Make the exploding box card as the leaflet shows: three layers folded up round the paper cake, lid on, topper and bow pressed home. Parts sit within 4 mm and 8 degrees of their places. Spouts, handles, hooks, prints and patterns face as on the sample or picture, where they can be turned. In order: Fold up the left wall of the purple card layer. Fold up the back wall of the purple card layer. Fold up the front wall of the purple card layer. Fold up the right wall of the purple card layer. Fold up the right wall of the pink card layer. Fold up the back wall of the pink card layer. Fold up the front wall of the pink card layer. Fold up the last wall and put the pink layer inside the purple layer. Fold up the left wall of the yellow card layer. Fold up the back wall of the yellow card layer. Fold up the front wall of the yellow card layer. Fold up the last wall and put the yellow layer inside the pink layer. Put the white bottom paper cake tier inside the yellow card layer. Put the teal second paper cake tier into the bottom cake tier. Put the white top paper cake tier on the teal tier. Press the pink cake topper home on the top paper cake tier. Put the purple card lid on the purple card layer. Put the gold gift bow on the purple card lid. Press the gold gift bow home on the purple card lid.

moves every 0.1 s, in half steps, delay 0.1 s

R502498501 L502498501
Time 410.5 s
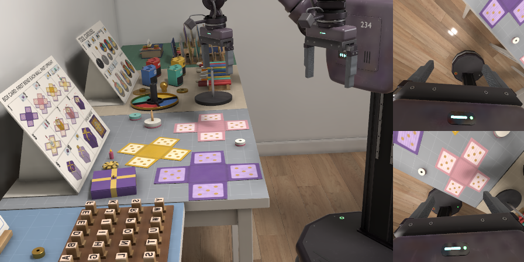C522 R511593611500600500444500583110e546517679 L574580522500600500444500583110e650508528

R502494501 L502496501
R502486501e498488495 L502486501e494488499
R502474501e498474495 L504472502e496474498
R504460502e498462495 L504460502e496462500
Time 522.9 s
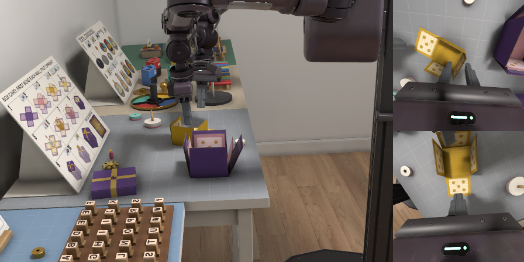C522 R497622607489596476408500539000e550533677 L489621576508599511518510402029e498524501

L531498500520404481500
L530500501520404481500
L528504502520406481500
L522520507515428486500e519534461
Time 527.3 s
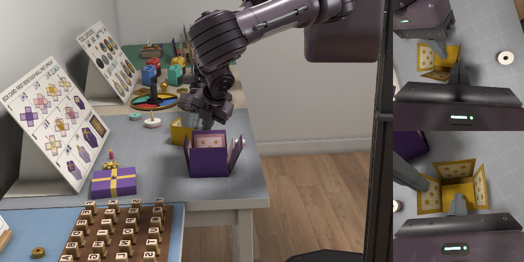C522 R488638587476582448409499541000e551550674 L500629577480587546584539463000e510542474

R507490510
R507482514
R510478515
R513476521504500498500
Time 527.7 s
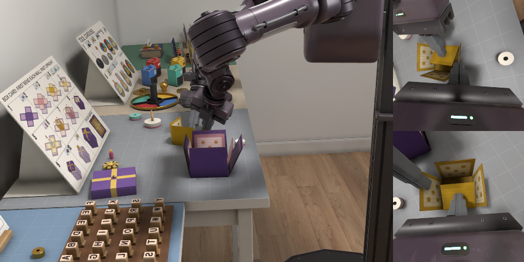C522 R489635590476582448409499541000e553549677 L500629577480586546584539463000e510542474

R514474527509500495500
R514476533512500494500
R518480536514500493500e496468504
R517486534519500493500
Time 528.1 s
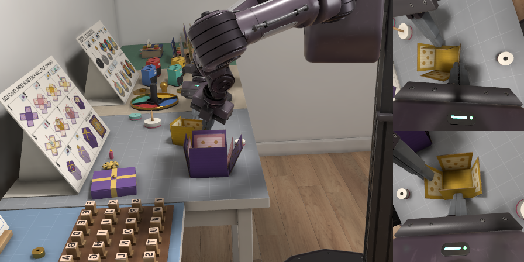C522 R492630597480587455409500541000e554543679 L500629577480586546584539463000e510542474

R515494530519500493500
R511498517512500494500
hold
hold
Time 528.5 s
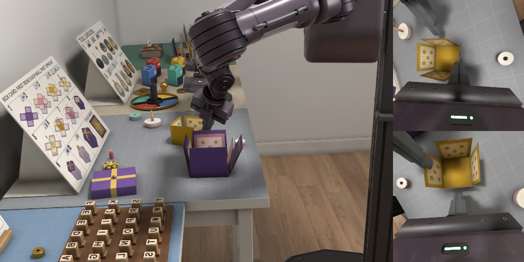C522 R494629601483592464409500541000e553540678 L500629577480586546584539463000e510542474

hold
hold
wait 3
R506488512 L501498502498500496500
R510474529 L499498503496500493500
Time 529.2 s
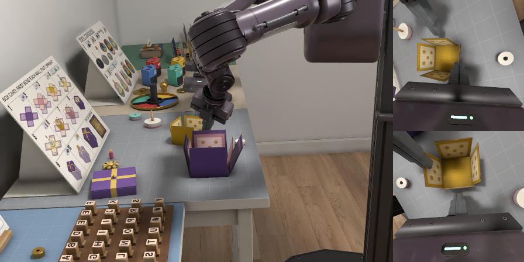C522 R494629601484592463409500541000e553539679 L500629577481587546584539463000e510542474

R515458553 L496496504494500488500e482484522
R523446571 L496490504494500483500
R524438578 L502464504495502489500
R525440575 L513438503499504498500
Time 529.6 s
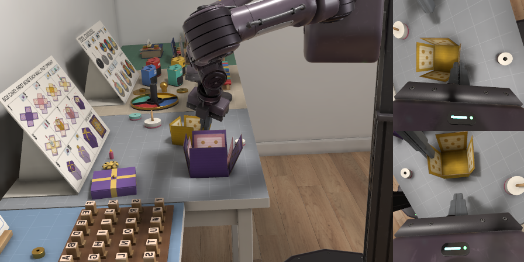C522 R498619614483592463409500541000e565533688 L499628578489590543588529461000e507538478

R519454555 L527420504501508502500
R514470536 L539414507501512502500
R506484517 L544416511500514500500
L544422511500516500500
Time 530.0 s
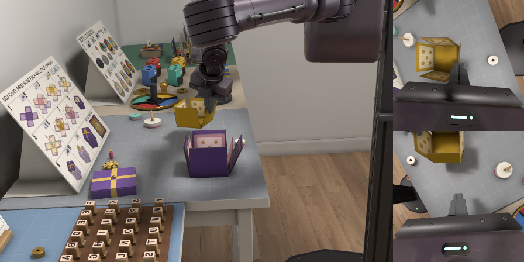C522 R501610625483591463409500541000e572530692 L505610580492590544584530455000e507531477

L534440510500512500500e495466512
Re493494499 L523462506500508500500
L513482503
hold
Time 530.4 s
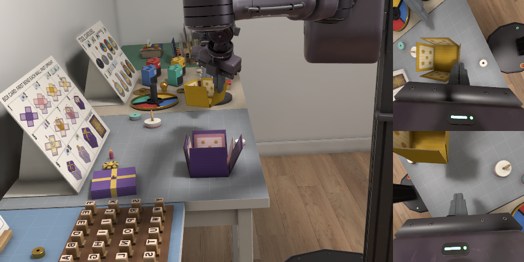C522 R501610625483591463409500541000e572529692 L511599582495590544580530449000e506525478

L504500498
hold
B500500501
B500500508
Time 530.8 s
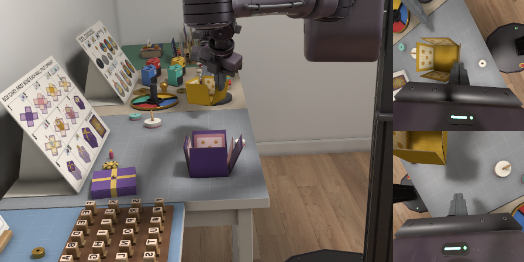C522 R501610625483592463409500541000e572529692 L512599582495590544581530449000e506525478

B500500520
B500500535
B500500548
B501500559
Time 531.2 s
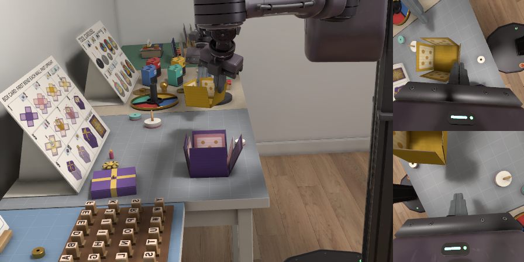C522 R495610615487591462405500532000e560529688 L510599573491590543585530457000e515525469

B501500566
B500500571
B500500572
B500500570
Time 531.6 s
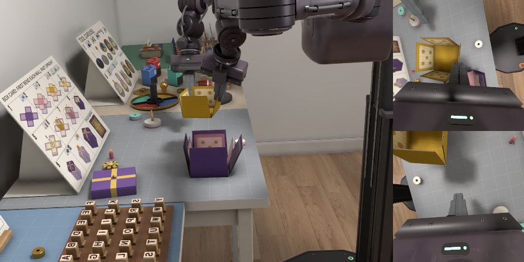C522 R487610590496592460401500511000e534529676 L510599552482590541592530476000e537525452

B500500565
B500500557
B501500546
B501500534
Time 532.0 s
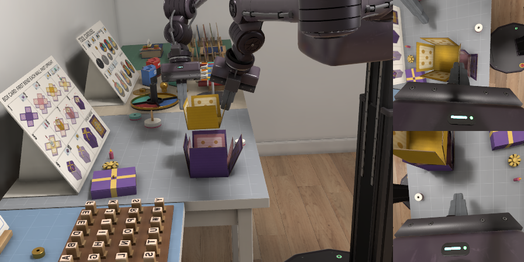C522 R484610569503592460400500493000e515529662 L514599536475590537595530493000e558525442

B500500519
hold
hold
hold
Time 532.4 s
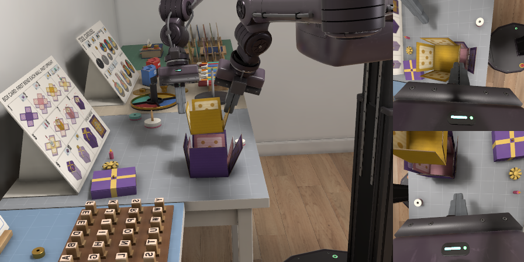C522 R484610565504592460400500490000e512529659 L515599533474590536595530496000e562525441

hold
hold
hold
hold
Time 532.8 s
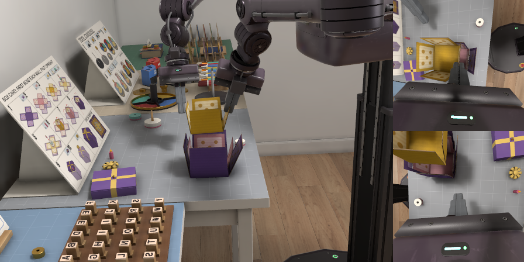C522 R484610565504592460400500490000e512529659 L515599533474590536595530496000e562525441

hold
L502510500
L502522498
L502538498500500496500
L500552498501498490500
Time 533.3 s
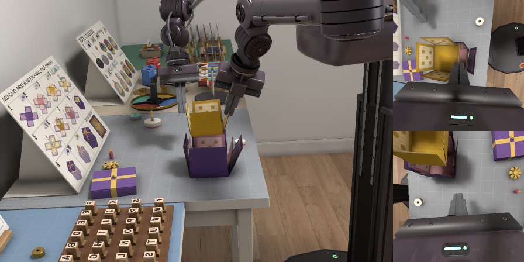C522 R484610565504592460400500490000e512529659 L515602533474590536596529496000e561528441

L498558498499500488500
L496560500499500486500
L498558500499500488500
L500554500500500494500e485520513
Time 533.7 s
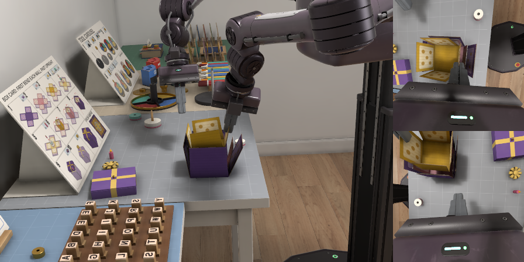C522 R484610565504592460400500490000e512529659 L514615533483592535598519496000e557534444

L502542500
L502528498500500498500
L498520500499500488500
L492518502499500478500
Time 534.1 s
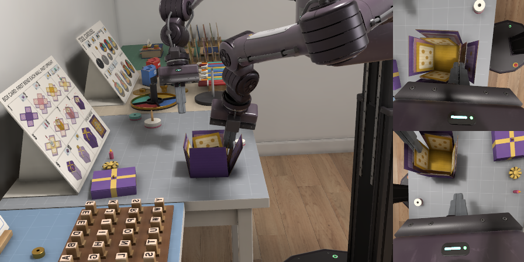C522 R484610565504592460400500490000e512529659 L514624533487593535599516496000e555537446

L486516501498500470500
L486512499498500468512
L492506500499500480500
hold
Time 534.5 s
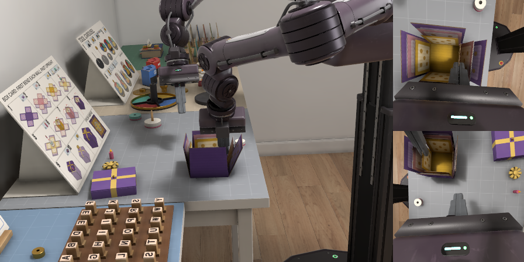C522 R484610565504592460400500490000e512529659 L510627533507594534600494496000e547537453

L506498500
hold
hold
hold
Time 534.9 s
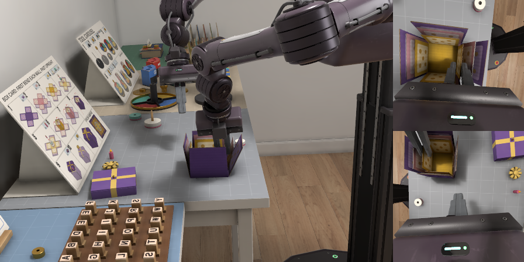C522 R484610565504592460400500490000e512529659 L511627533508594534600493496012e547537453

hold
hold
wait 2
L502498498
L502498496
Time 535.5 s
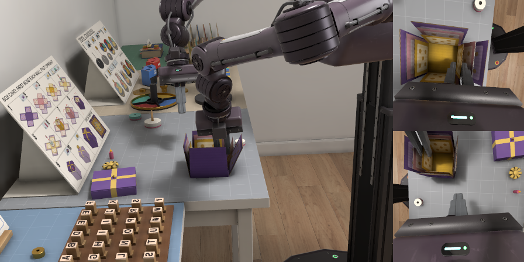C522 R484610565504592460400500490000e512529659 L511627533508594534600494496012e547537453

hold
hold
hold
R495502514504500500530 L502488496
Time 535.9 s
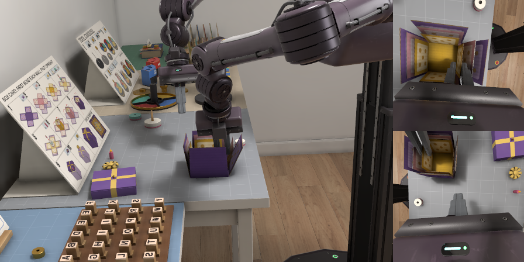C522 R484610565504592460400500490000e512529659 L511627533508594534600494496012e547537453

R486504533506500500500 L500476492
R475508559512500503500 L499458484
R464514580516500503500 L497444480
R459516590518500501500 L499450484
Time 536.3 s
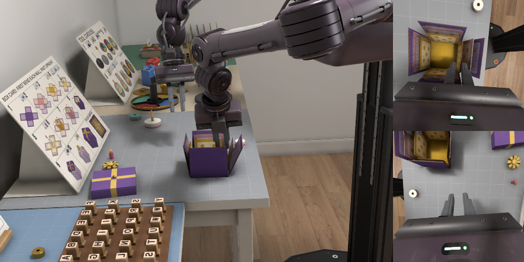C522 R478612577503595468401500490030e514529661 L510619530507594534600494496012e550533450

R459516594520500501500 L501468488
R457514594520500503500e502486504 L500486494
R457514594520500503500 L500496498
R459516594520500503500
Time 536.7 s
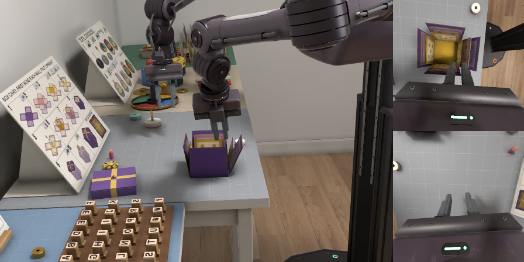C522 R468616598502598482401500490030e516527663 L510615528508594534600494496012e551531449

R459516592520500503500
R459512590520500503500
R461512584520500503500
R471508565516500503500
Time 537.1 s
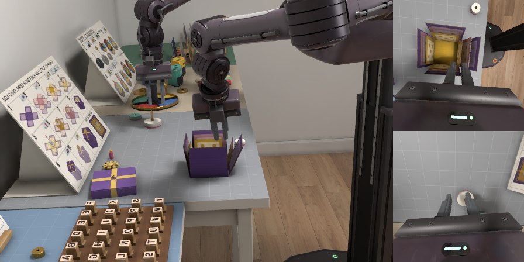C522 R459620618500600496401500490030e515527663 L510615528508594534600494496012e551531449

R482504541510500501500
R493502520
hold
hold
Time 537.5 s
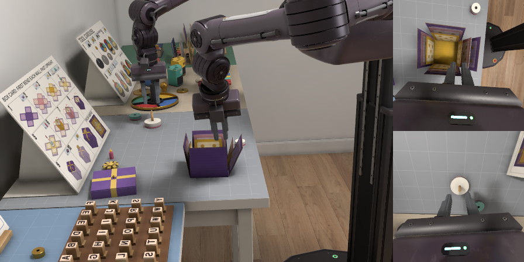C522 R456621624500600500401500490030e515527662 L510615528508594534600494496012e551531449

hold
hold
hold
R502496496
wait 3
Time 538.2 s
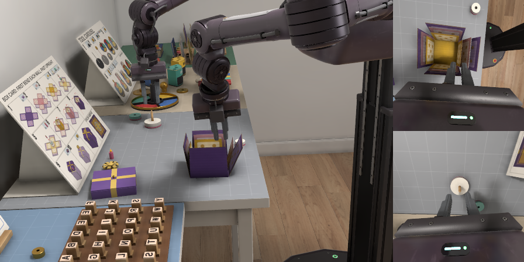C522 R456621624500600500401500490030e515527662 L510615528508594534600494496012e551531449

R500512498
R498530496
R500544496
R500550498
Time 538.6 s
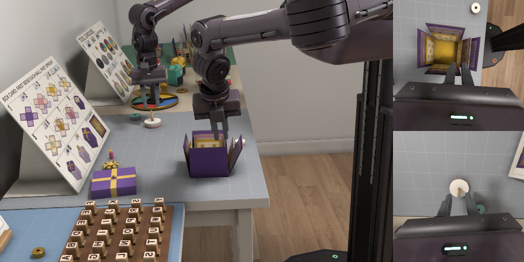C522 R456627623500600500401500490030e513529660 L510615528508594534600494496012e551531449

R502540500
R502524498
R502510498
hold
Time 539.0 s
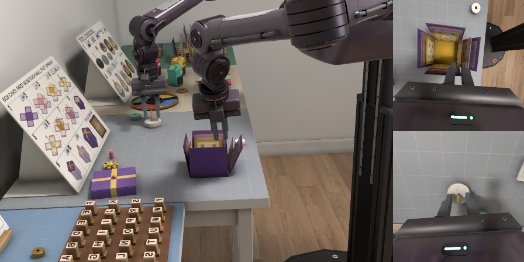C522 R455633623500600500401500490030e512532659 L510615528508594534600494496012e551531449

hold
R502496498500500500470
hold
hold
hold
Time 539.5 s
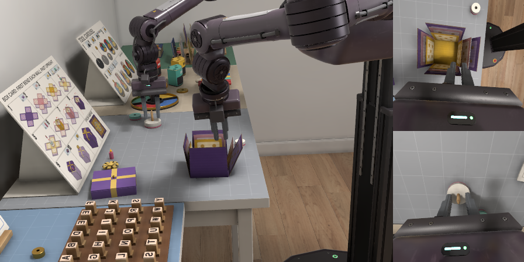C522 R455633623500600500401500490022e512532659 L510615528508594534600494496012e551531449

hold
hold
hold
hold
R504486500 L507496482
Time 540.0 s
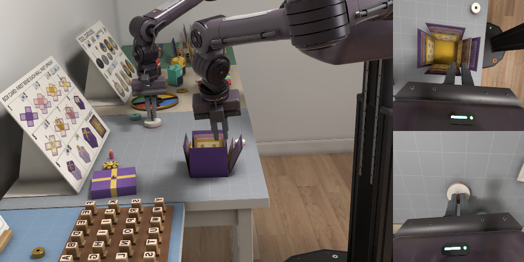C522 R455633623500600500401500490006e512532659 L510615528508594534600494496012e551531449

R504472500 L512494461
R502448498 L520490433
R502426496 L527486411
R504408496e506458504 L529484401
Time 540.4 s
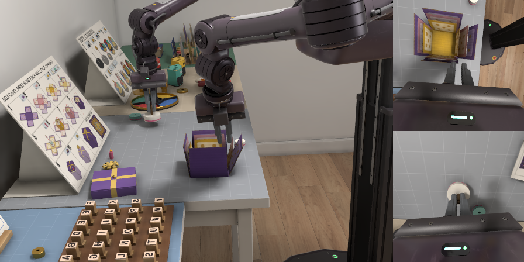C522 R455623623500600500401500490006e514528661 L513613515507594534600494496012e561529442

R506402492e504444498 L527486403
R515408475e501436488 L520488425
R527422449e497440482 L513492453
R540452430e491458475 L507498478
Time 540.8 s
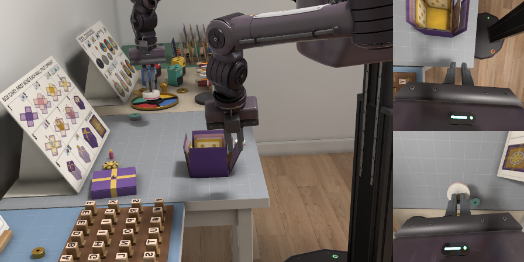C522 R458603617500600500401500490006e515515661 L517611499507594535600494496012e573529435

R547478416e485480473
R551492409500500500500e480480463
R553498409e478476457 L502498500
R553498409e476480453
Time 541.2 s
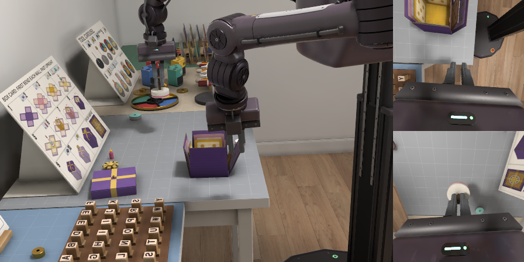C522 R469601598500600501401500490006e512510654 L517611498508594534600494495012e574529435

R551498409
R551500409
R551500407
R551500409e478480427
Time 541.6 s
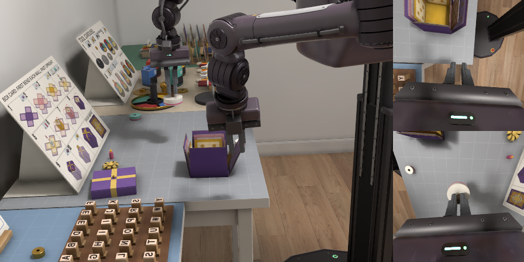C522 R480601577500600501401500490006e507509642 L518610498508594534600494495012e574529435

R551500409e482474421
R551498411e482490421
R551500411e484500421
R551500411
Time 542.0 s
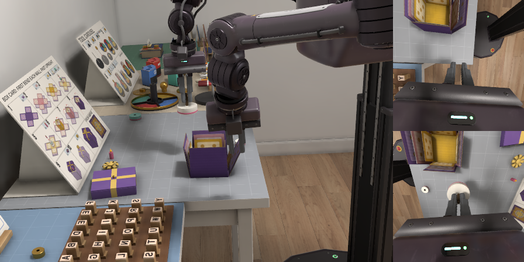C522 R491601557500600501401500490006e503505625 L518611498508594534600494496012e574529435

R551502411
R549512414
R542524424
R526532455
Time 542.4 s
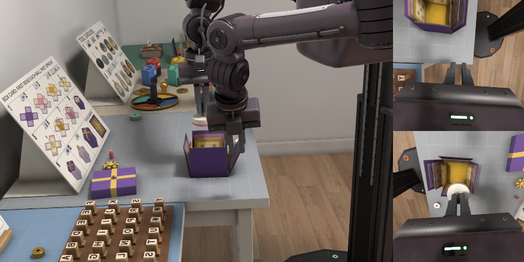C522 R501604538500600501401500490006e502508607 L518611497508594534600494496012e574529435

R509532488
R500520504
hold
hold
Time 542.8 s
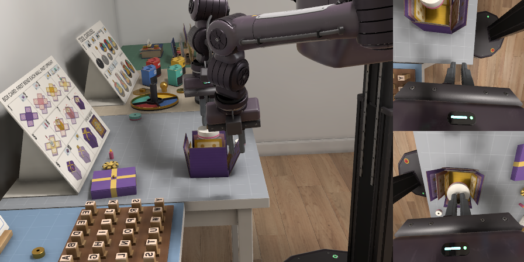C522 R502609536500600500401500490006e501511604 L518610498508594534600494495012e573529435

hold
hold
R502500502
R502500504 L500498504
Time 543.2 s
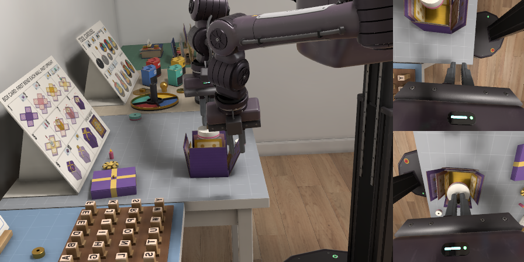C522 R502609536500600500401500490006e501511604 L518611497508594534600494496012e574529435

R502502506
R502500506 L500500504
hold
L502498502
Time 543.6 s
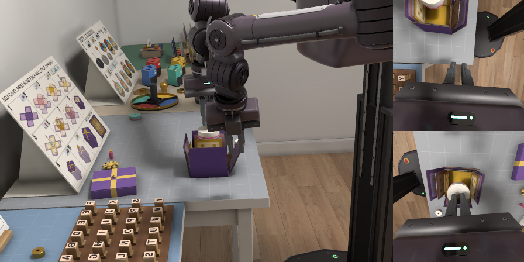C522 R502609536500600500401500490006e501511605 L517611498508594534600494496012e573529435

hold
R502502502
R504512502e500502492
R504528500
R504544500
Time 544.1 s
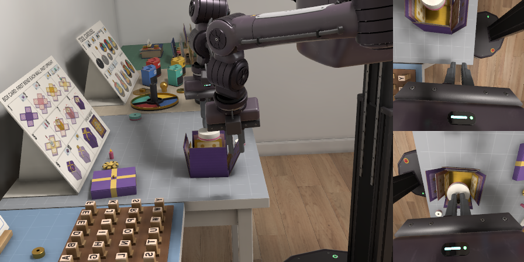C522 R502612536500600501401500490006e501512604 L517610498508594534600494496012e573528435

R504558502
R504566504
R502562502
R504550502
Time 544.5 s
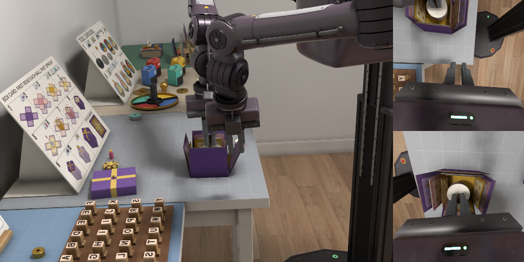C522 R502626536500600501401500490006e500521601 L517611498508594534600494496012e573529435

R506536502
R510518503
R510506503e503500490
R508500502
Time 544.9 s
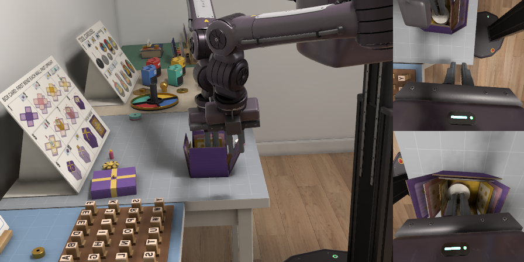C522 R504631536500600501401500490006e500524599 L517611498508594534600494496012e573529435

hold
R504498502
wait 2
R496500502
R490500501
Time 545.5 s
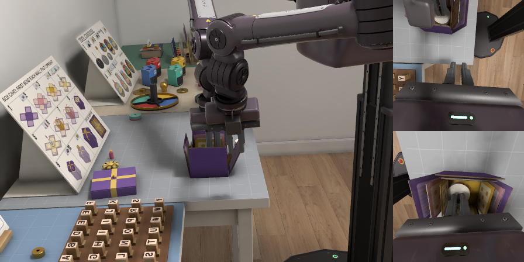C522 R504631536500600500401500490006e500523599 L517611498508594534600494496012e573529435

R486498503
R486498505
R490502503
R498504502500500500510
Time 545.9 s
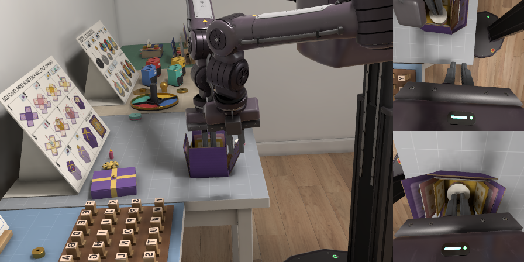C522 R501631536500600500401500490006e500523600 L517611498508594534600494496012e573529435

R502504502
hold
hold
hold
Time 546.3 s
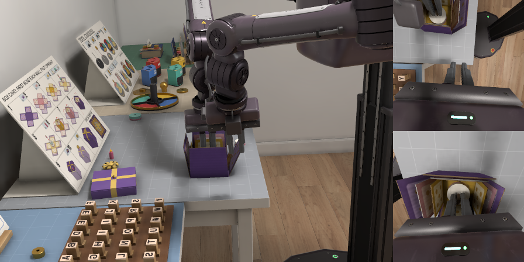C522 R501632536500600501401500490016e500524600 L517611498508594534600494496012e573529435

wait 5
R500496502
hold
hold
hold
R502484504
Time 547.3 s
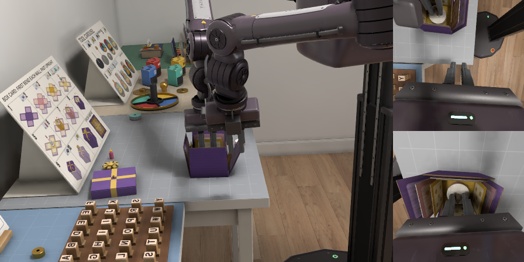C522 R501632536500600501401500490016e500524600 L517611498508594534600494496012e573529435

R502464502500500500540
R502436502
R500418508
R484428537e502456544
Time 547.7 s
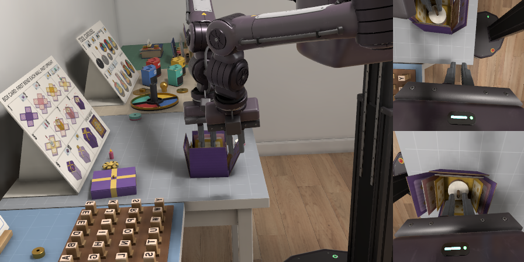C522 R501622536500600501401500490016e500517603 L517611498508594534600494496012e573529435

R462452570e500464568
R451476588e502478578
R447490595e504490578
R447496595e508494577
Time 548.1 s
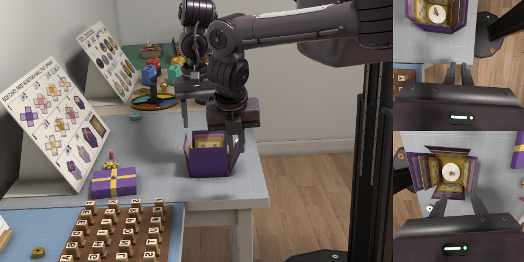C522 R492613551500600500401500490056e501511620 L517611498508594534600494496012e573529435

R449498595e512494573
R449500595e514496569
R447498595e517498563
R447498595e519498559
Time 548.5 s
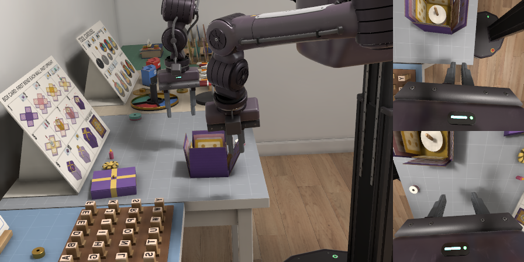C522 R480612572500600500401500490056e504510636 L517610498508594534600494496012e573529435

R447498595e519504555
R447498593e517520553
R447500595
R447500595
